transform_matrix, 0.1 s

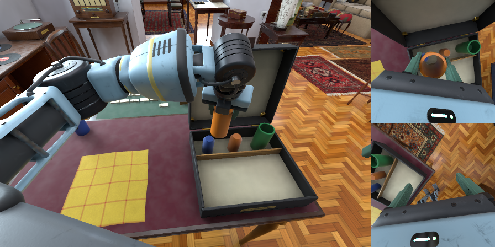R 440 -348 1055, 15 -7 -99, -34 -94 1, 110. L 560 4 1005, 39 -3 -92, -7 -100 0, 55. Base. Head 15 46. Camera 186 21 1326, 67 18 -72, 26 -97 0
right matrix: 0.930 -0.336 0.152 0.440 -0.329 -0.942 -0.068 -0.348 0.165 0.013 -0.986 1.055; gripper: 0.110
left matrix: 0.920 -0.075 0.386 0.560 -0.067 -0.997 -0.033 0.004 0.387 0.004 -0.922 1.005; gripper: 0.055
base: 0.000 0.000 0.000
head: 0.259 0.802

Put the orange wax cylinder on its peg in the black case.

right matrix: 0.930 -0.336 0.151 0.440 -0.329 -0.942 -0.067 -0.349 0.165 0.013 -0.986 1.055
left matrix: 0.920 -0.075 0.386 0.574 -0.068 -0.997 -0.032 -0.027 0.387 0.004 -0.922 1.001; gripper: 0.047
